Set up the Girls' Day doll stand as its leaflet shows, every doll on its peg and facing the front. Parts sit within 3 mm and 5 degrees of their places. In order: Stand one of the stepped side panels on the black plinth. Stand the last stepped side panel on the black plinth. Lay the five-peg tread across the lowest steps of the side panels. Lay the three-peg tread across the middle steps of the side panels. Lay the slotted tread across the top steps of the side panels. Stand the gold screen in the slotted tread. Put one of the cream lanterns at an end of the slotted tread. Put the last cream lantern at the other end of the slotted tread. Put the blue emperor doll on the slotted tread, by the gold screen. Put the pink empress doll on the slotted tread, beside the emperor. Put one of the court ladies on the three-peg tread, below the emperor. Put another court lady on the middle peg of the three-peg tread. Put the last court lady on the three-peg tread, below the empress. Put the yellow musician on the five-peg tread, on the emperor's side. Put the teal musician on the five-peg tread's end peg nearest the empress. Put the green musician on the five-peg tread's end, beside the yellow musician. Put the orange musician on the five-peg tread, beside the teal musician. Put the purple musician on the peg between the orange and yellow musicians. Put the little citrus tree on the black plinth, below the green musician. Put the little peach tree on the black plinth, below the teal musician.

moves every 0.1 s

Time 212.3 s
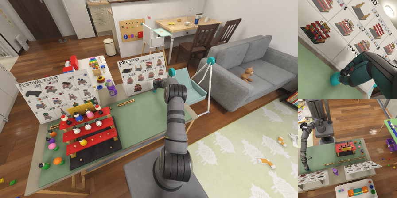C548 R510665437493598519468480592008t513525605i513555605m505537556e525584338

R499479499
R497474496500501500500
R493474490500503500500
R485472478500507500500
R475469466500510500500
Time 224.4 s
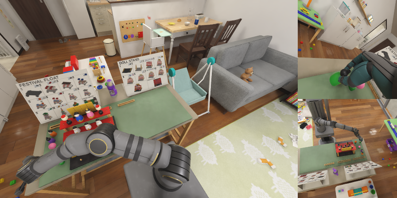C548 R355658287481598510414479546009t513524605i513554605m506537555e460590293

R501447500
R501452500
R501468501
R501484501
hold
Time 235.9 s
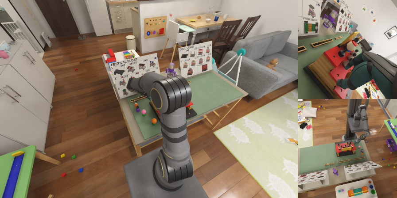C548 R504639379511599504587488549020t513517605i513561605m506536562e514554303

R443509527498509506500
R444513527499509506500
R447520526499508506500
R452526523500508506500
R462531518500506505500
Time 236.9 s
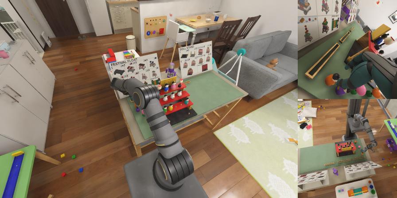C548 R474659392500600500594500534020t513516605i513561605m506536562e497581326

hold
hold
hold
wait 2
R500510500500501500500
R500521499
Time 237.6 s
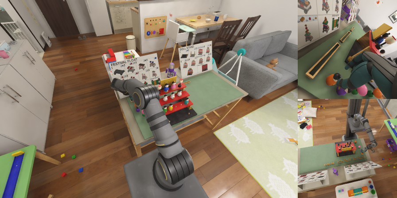C548 R474660393500600500594500534020t513516605i513561605m506536562e497582326

R501526499
R501523499
R501514500
R500506500
hold
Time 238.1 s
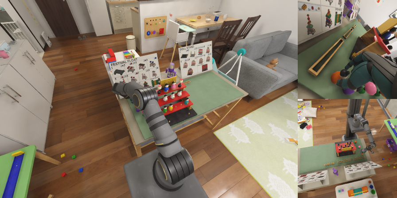C548 R474669392500600500594500533020t513516605i513561605m506536562e496586328

Rt500504500i500497500
Rt500506500i500495500
Rt500506500i500495500
Rt500506500i500495500
Rt500505500i500495500
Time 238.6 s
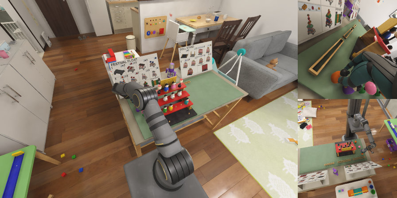C548 R474669392500600500594500533010t513523605i513556606m506536562e496586328

Rt500505500i500494500
Rt500503499i500496499
Rt501507498i501493498m500500498
Rm500500497
Rt500510498i501491498
Rt500509498m500500497
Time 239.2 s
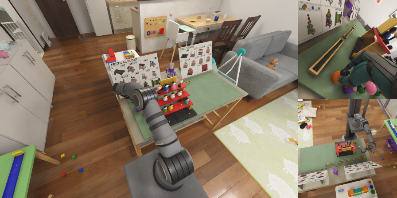C548 R474669392500600500594500533009t513524605i513554606m506536560e496586328

Rm500500497
hold
Rm500500497
R501498500
R501489500
R501477500
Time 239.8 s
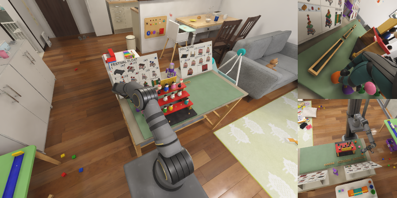C548 R474668392500600500594500533008t512524605i512554606m506536555e496585327

R502462500m500501499
R504451500500499500500
R508443500500498500500
R513439498500497500500
R520438497500496499500
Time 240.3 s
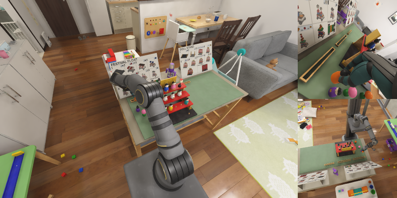C548 R477646392500600500594500535009t512524605i512554606m506537554e500574323

R526439497500494499500
R533443496500493499500
R539447496500491500500
R546453495499490500500
R551458494499488500500
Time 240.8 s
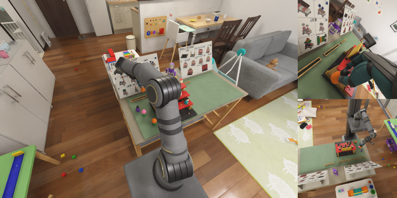C548 R492621390500600501589500546009t512524605i512554606m506537554e512559311

R556466493500487499500
R560473493500486499500
R563482493500486499500
R565489493500485499500
R565498492500485499500
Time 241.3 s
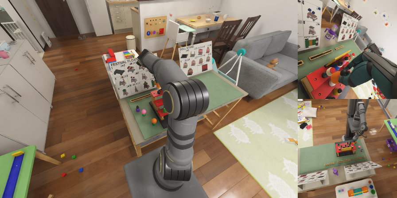C548 R518610387501600500577499564009t512524605i512554606m506537554e521550294

R564506492500485499500
R563516493500486499500
R560524494500486499500
R555534494500487499500
R549542495500488500500
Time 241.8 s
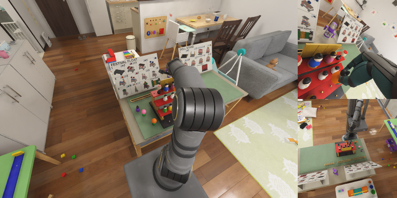C548 R546618384502600501560498580009t512524605i512554606m506537554e524548286

R540549495500491500500
R532552497500493500500
R521551498500495499500
R513547499
R506539499500498500500
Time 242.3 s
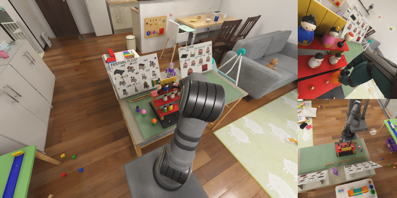C548 R559640382502600501551498586009t512524605i512554606m506537554e529551295

R502531500
R500518500
hold
hold
hold
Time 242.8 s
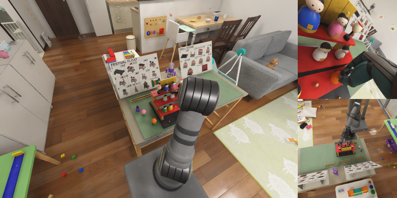C548 R560649382502600501550499586009t512524605i512554606m506537554e530552299

R499502501
R498505501500500501500
R498507501
R499508500
R500508500
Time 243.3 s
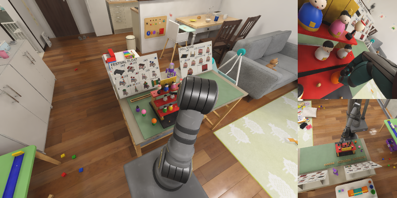C548 R559651382501600501550499586009t512524605i512554606m506537554e530553301

R500508500
R500505501
hold
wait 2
Rt500504499i501495499
R500499500t499500500i500499500
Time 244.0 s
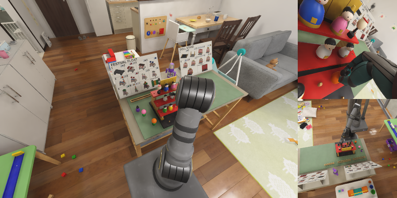C548 R559653382501600501550499586009t512524605i512554606m506537554e529554302

Rt500499500i500501500
R500497500t500499500i500502500
R500489500t501498500i500502500
R500480500t500497500i500503500
R500473499t500496500i500504500m500499502
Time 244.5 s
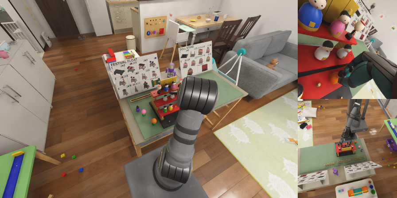C548 R559649382501600501551499586013t512521605i513557606m506537554e530553300

R499470496500502500500i500503499m500500505
R496466485500507501500m499499506
R492463472499513501500m499500505
R489462461499517500500t501500500m500500502
R488464455499520500500m500500502
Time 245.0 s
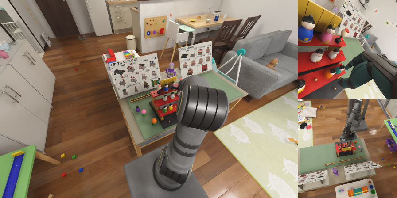C548 R557634373500600501561499579017t512519605i513560605m505536561e526548285

R488468453500521500500i500499500
R489472454500521500500
R489479458499519500500
R491485464499517500500
R493492473499513500500
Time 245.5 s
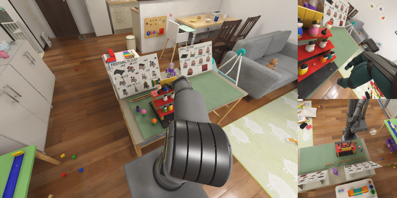C548 R552622354501600501582499557017t513519605i513560605m505536562e517548264

R495498481499509500500
R497502489499505500500
R499504495500503501500
R500504498
hold
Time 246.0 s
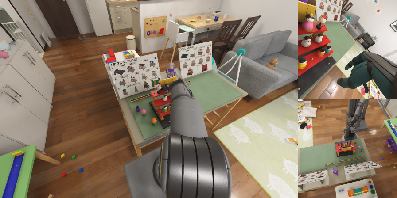C548 R551623348500600501587499550017t513519605i513560605m505536562e515549260

hold
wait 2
R502499501500500499500
R505499502501501498500
R511499503502502497500
R518498504503502496500
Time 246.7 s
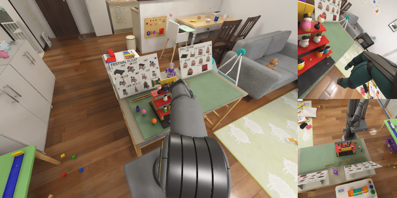C548 R552623348502600501587498549017t513519605i513560605m505536562e515549260

R525497505505502494500
R530496504506502492500e494500506
R535496503507503491500e491500508
R539496502507502491500e491500510
R541496500507501491500e492499511
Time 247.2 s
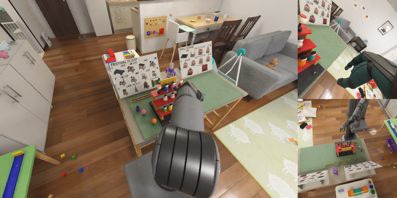C548 R565621350512599509588485545017t513519605i513560605m505536562e513549264

R542498498507500491500e493499513
R542500494506500492500e494499514
R540504491505498493500e495500516
R538508486503497496500e496500517
R533513481501496499500e498499518
